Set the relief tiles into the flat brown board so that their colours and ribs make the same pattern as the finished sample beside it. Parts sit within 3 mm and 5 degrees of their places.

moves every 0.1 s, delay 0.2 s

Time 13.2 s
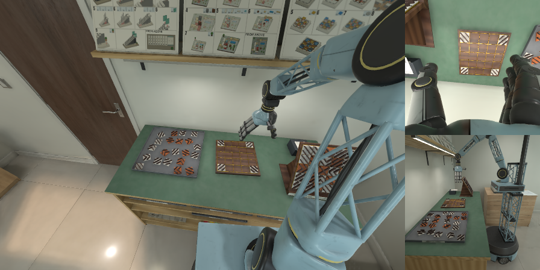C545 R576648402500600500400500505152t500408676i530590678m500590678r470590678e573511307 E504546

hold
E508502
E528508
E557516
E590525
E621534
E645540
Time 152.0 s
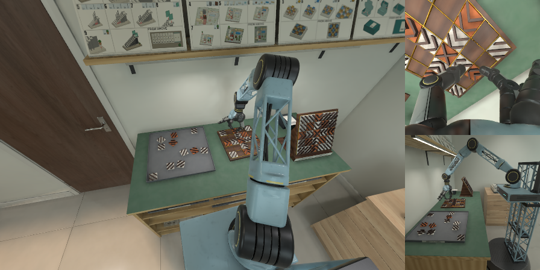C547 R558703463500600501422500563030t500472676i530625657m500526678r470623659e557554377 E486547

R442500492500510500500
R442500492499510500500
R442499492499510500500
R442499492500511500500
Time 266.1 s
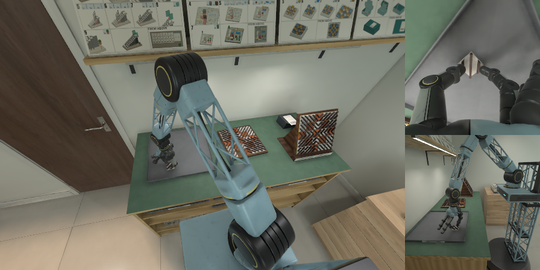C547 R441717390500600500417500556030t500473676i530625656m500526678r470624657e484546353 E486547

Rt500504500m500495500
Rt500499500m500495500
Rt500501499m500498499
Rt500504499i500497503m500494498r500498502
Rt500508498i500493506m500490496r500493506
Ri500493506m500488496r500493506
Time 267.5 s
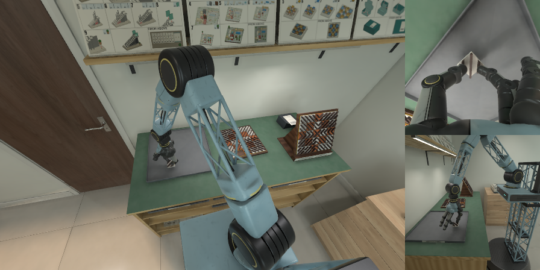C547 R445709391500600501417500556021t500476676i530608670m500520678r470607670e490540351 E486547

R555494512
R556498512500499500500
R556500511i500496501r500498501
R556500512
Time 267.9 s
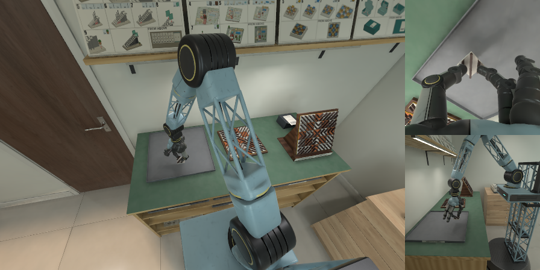C547 R463703395500600500416500555021t500476676i530598675m500520678r470599675e503534352 E486547

R556500512
R555500512499499499500
R555500511
R555500511
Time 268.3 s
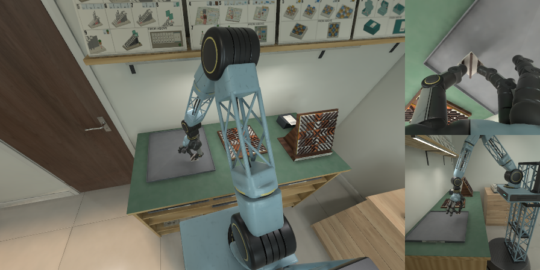C547 R486703401499600500416499554021t500476676i530594676m500520678r470598675e517532355 E486547

R556500511
R556500512500499500500
R556500512
R556500512
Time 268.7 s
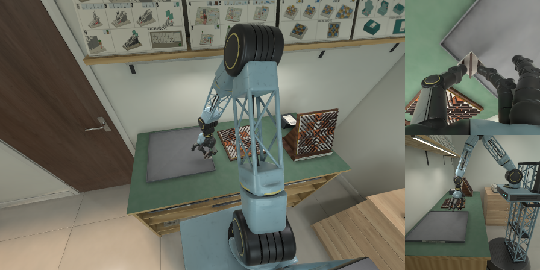C547 R508704405500600500415500553021t500476676i530594676m500520678r470598676e532531357 E486547

R555499511
R555499511500499499500
R555500511
R555501512500499500500
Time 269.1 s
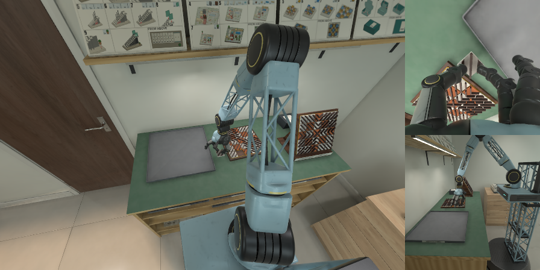C547 R531704410500600500415500552021t500476676i530594676m500520678r470598676e547531358 E486547

R552502511
R548502510501499500500
R539503508
R529505507
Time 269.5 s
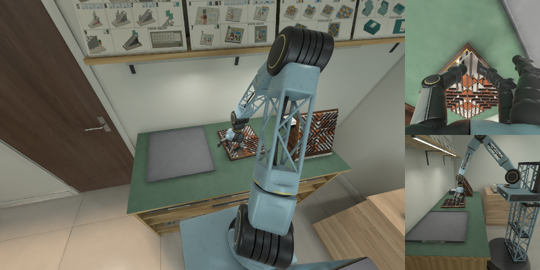C547 R553704415500600499414500551021t500476676i530594676m500520678r470598676e562534358 E486547

R520507504500500499500
R512507503
R506506502
R503506500
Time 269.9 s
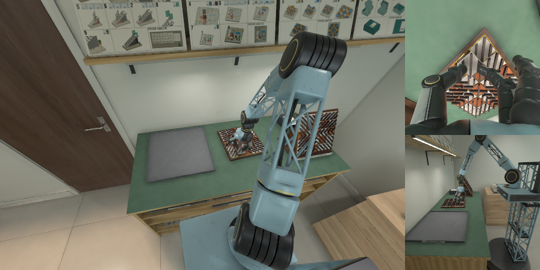C547 R566706418500600500414500550021t500476676i530594676m500520678r470598676e570536359 E486547

R501505500
R500503500
hold
hold
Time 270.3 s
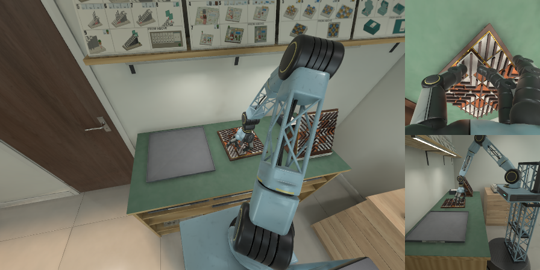C547 R568709419500600500414500550021t500476676i530594676m500520678r470598676e571538361 E486547

R500500499
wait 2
R499504500501499500500
R499509499
R499511499501499500500
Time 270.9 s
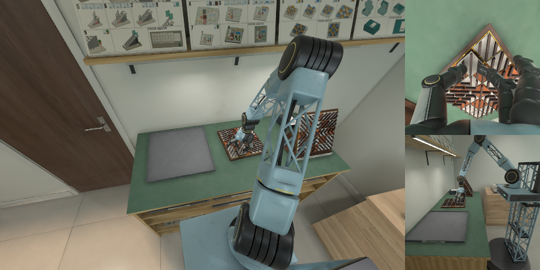C547 R568709419500600500414500550021t500476676i530594676m500520678r470598676e571538361 E486547

R499510500501499500500
R499508500
R500507500
R500504500
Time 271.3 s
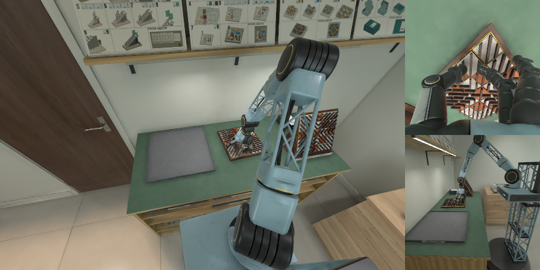C547 R568713418500600501413500549021t500476676i530594676m500520678r470598676e571541363 E486547

R500502499
hold
hold
Rt500507498i500503499m500490496r500502499
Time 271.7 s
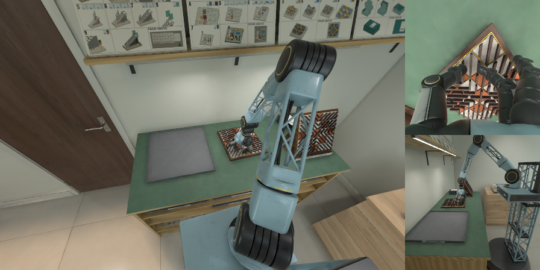C547 R567714419500600502413499549021t500476676i530594676m500520678r470598676e571542364 E486547

Rt500502499i500512494m500496498r500513492
R500501500t500497500i500522488m500504499r500516490
Rt500496500i500521487m500506500r500521485
Rt500495501i500516489m500507501r500516489
R500499499t500495501i500511491m500504501r500511491
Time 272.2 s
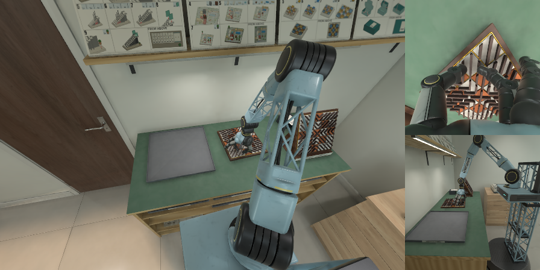C547 R567714419500600502413499549023t500475675i530610668m500521677r470610668e571542364 E486547

R501494499t500495501r500506495
R500486499
R500475498t500499500
R499467496t500501500
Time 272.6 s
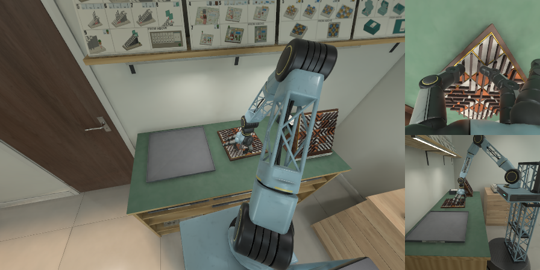C547 R568713418500600502413500549033t500471676i530624658m500527678r470624657e571541363 E486547

R499459490
R498455483
R496456476
R495462472
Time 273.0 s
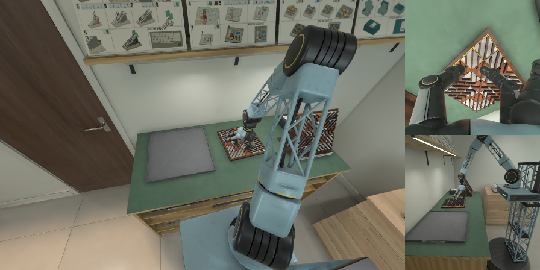C547 R567699415501600502413499549033t500471676i530624657m500527678r470625657e570532354 E486547

R496472473
R497481478e500484475
R498490486e502492485
R499495493e502496493
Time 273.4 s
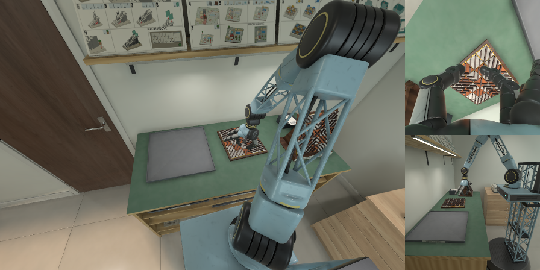C547 R566684405501600503413499549032t500471676i530624657m500527678r470625657e568520339 E486547

Re500499498
hold
hold
hold
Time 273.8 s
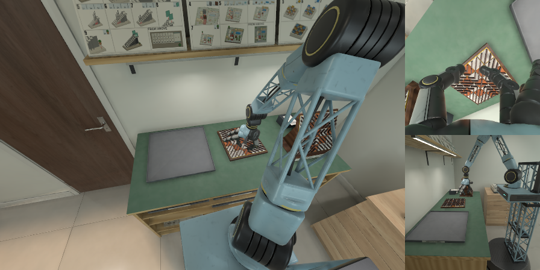C547 R565682402500600502413499549032t500471676i530624657m500527678r470625657e568518334 E486547

hold
hold
hold
hold
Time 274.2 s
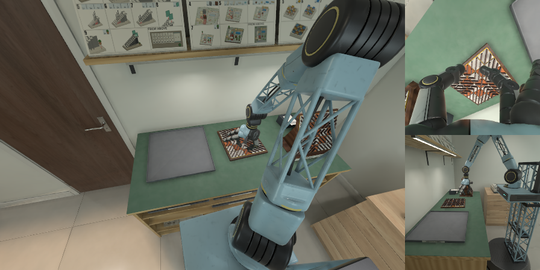C547 R565682402500600502413499549032t500471676i530624657m500527678r470625657e568518335 E486547

hold
hold
hold
hold
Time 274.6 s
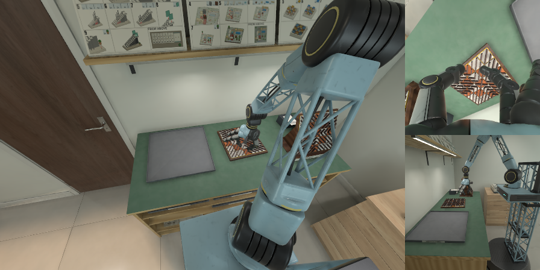C547 R565683402500600502413499549032t500471676i530624657m500527678r470625657e568518335 E486547

done
